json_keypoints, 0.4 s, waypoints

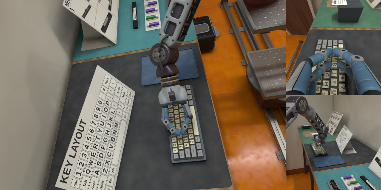R 750 646 55, -5 77 -63, 100 6 0, 0, tips 18 -8 146, 18 5 147, -18 15 147, -18 -12 147. Base. Camera 737 960 731, 16 -57 -81, -98 3 -21
{"arm": {"points": [755.2, 553.3, 130.5, 739.7, 645.7, 54.9, 759.6, 646.9, 54.8], "thumb": [18.4, -7.8, 146.3], "index": [18.4, 5.4, 146.5], "middle": [-18.4, 15.5, 146.9], "ring": [-18.4, -11.6, 147.3]}, "base": [0.0, 0.0, 0.000]}

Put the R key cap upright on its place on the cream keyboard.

{"arm": {"points": [754.8, 552.6, 133.3, 724.1, 644.2, 58.0, 772.3, 647.0, 57.3], "thumb": [18.4, -22.9, 146.2], "index": [18.4, 22.6, 146.4], "middle": [-18.4, 22.8, 146.2], "ring": [-18.4, -23.1, 146.1]}, "base": [0.0, 0.1, 0.000]}
